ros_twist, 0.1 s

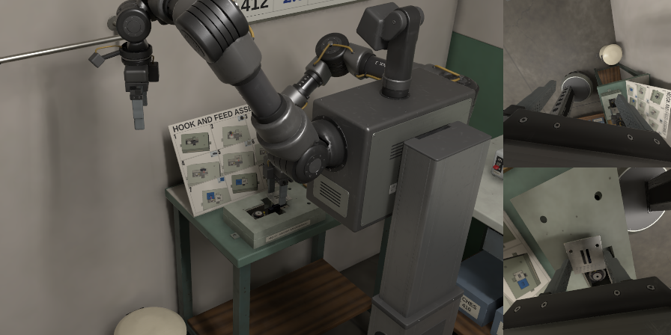R 448 11 87, 0 0 -100, -99 15 0, 59. L 344 495 547, 0 0 -100, 86 -51 0, 110. Base. Camera -824 1043 1169, 69 -51 -52, -58 -81 2

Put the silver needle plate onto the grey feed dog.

right_twist: {linear: {x: -0.003, y: 0.019, z: -0.031}, angular: {x: 0.01, y: 0.01, z: 0.29}}
right_gripper: {position: 0.055}
left_twist: {linear: {x: 0.000, y: 0.000, z: 0.000}, angular: {x: 0.00, y: 0.00, z: 0.00}}
left_gripper: {position: 0.110}
cmd_vel: {linear: {x: 0.000, y: 0.000}, angular: {z: 0.00}}
